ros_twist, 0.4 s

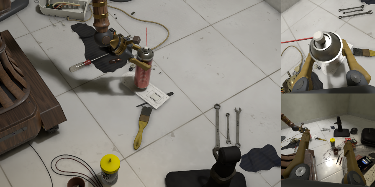R 384 -81 423, 34 93 -15, 86 -37 -36, 100. L 245 611 176, 41 70 -59, 86 -51 0, 65. Camera 1087 -131 1371, -47 41 -78, 58 81 8

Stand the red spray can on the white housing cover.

right_twist: {linear: {x: 0.000, y: 0.000, z: 0.000}, angular: {x: 0.00, y: 0.00, z: 0.00}}
right_gripper: {position: 0.100}
left_twist: {linear: {x: 0.001, y: -0.008, z: -0.020}, angular: {x: 0.00, y: 0.00, z: 0.00}}
left_gripper: {position: 0.050}
